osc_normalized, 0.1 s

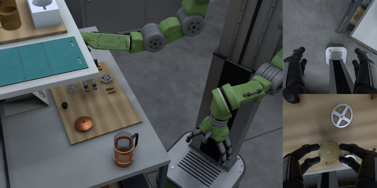R 436 -474 913, -10 5 -99, -60 -80 2, 45, tips 18 -31 133, 18 30 130, -18 31 131, -18 -33 132. L 435 144 987, 1 -2 -100, -2 -100 2, 126, tips 18 74 147, 18 -74 147, -18 -74 147, -18 74 147. Base. Camera 1134 372 1901, -57 -44 -69, -65 76 4

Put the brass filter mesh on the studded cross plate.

[0.052, -0.115, 0.015, -0.025, -0.048, -0.069, 0.53, 0.000, 0.000, 0.000, 0.000, 0.000, 0.000, 0.000, 0.000, 0.000, 0.000, 0.000, 0.000, 0.001, -0.003, 0.000, 0.000, 0.000, 0.000, -1.00, 0.000, 0.000, 0.000, 0.000, 0.000, 0.000, 0.000, 0.000, 0.000, 0.000, 0.000, 0.000, 0.000, 0.000, 0.000]
